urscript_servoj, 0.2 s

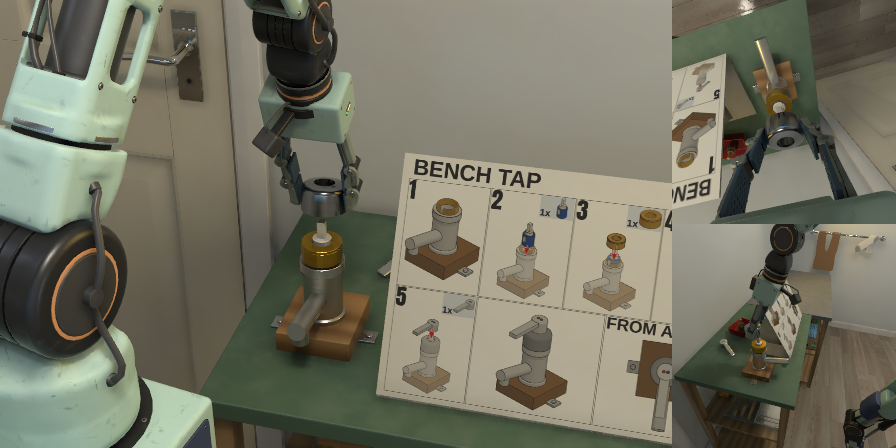R joints 7 29 7 114 -1 19 -8, 562 4 212, 32 5 -95, -13 99 0, 58. Torso joints 440. Base. Camera -501 -497 918, 77 35 -54, 40 -91 -2
servoj([0.1215, 0.5035, 0.1241, 1.9876, -0.0236, 0.3297, -0.1318])
rq_move(149)
set_torso([0.440])
set_base([0.000, 0.000, 0.0000])

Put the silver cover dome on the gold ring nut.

servoj([0.1188, 0.5398, 0.1137, 2.0070, -0.0307, 0.2891, -0.1314])
rq_move(167)
set_base([0.000, 0.000, -0.0001])
